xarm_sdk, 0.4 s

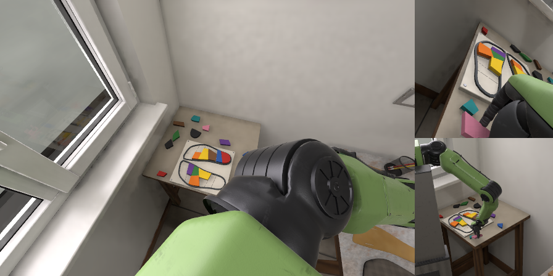R 114 -347 51, 1 -5 -100, 98 20 0, 8, tips 15 31 125, 15 64 126, 6 43 69, -10 41 62. Base. Head -49 56. Camera 97 -54 848, 37 -43 -82, -75 -66 0
arm.set_servo_cartesian([114.4, -347.4, 50.6, 180.0, 3.1, 101.7])
arm.set_gripper_position(74)
arm.move_thumb(15.0, 30.6, 124.8)
arm.move_index(15.3, 64.5, 125.8)
arm.move_middle(6.5, 43.3, 69.1)
arm.move_ring(-10.0, 41.3, 61.8)
base.move(0.0, 0.0, 0.0)
head.move(-48.7, 55.5)

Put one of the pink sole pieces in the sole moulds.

arm.set_servo_cartesian([113.4, -347.7, 61.4, 179.9, 3.2, 101.6])
arm.set_gripper_position(0)
arm.move_thumb(15.9, 35.9, 123.9)
arm.move_index(15.8, 59.5, 124.7)
arm.move_middle(6.4, 43.3, 68.9)
arm.move_ring(-10.0, 41.3, 61.7)
